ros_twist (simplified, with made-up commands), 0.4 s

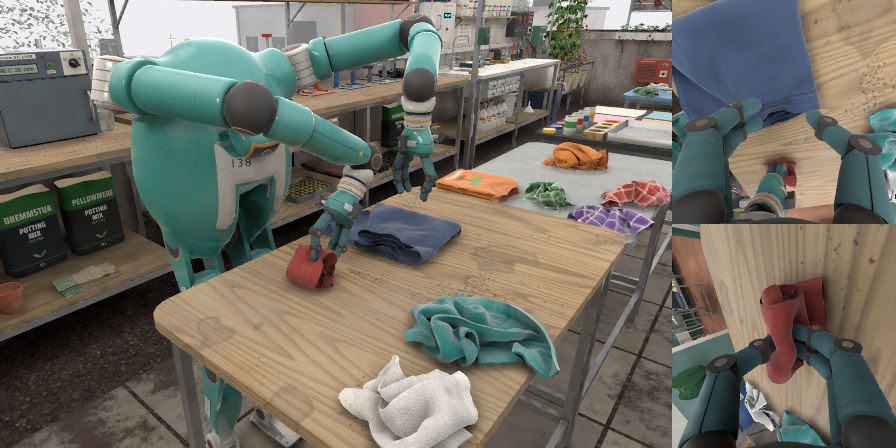R 387 -31 856, 4 -66 -75, -3 75 -66, 8, tips 0 -13 144, 12 12 145, -12 12 145. L 440 221 952, 0 0 -100, 97 -23 0, 49, tips 0 34 146, 12 -33 147, -12 -32 147. Base. Camera 1054 -641 1317, -65 65 -39, 71 71 -1

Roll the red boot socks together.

right_twist: {linear: {x: 0.000, y: 0.012, z: -0.026}, angular: {x: -0.17, y: -0.01, z: 0.02}}
right_gripper: {position: 0.000}
right_thumb: {thumb_x: 0.000, thumb_y: 0.000, thumb_z: 0.000}
right_index: {index_x: 0.000, index_y: 0.000, index_z: 0.000}
right_middle: {middle_x: 0.000, middle_y: 0.000, middle_z: 0.000}
left_twist: {linear: {x: 0.000, y: 0.000, z: 0.000}, angular: {x: 0.00, y: 0.00, z: 0.00}}
left_gripper: {position: 0.049}
left_thumb: {thumb_x: 0.000, thumb_y: 0.000, thumb_z: 0.000}
left_index: {index_x: 0.000, index_y: 0.000, index_z: 0.000}
left_middle: {middle_x: 0.000, middle_y: 0.000, middle_z: 0.000}
cmd_vel: {linear: {x: 0.000, y: 0.000}, angular: {z: 0.000}}
